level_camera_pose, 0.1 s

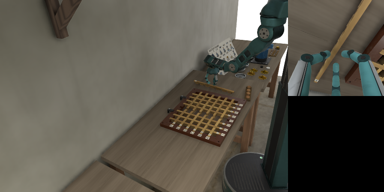R 458 1015 1759, -1 100 0, -68 0 -73, 36, tips 0 -26 152, 23 13 153, -23 13 152. Base. Camera 1072, -6 52 85, 99 12 0
R614754690499600500432500427036t500500500i500500500m500500500 B500500500

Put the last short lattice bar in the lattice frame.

R614756690499600500432500427036m500499500
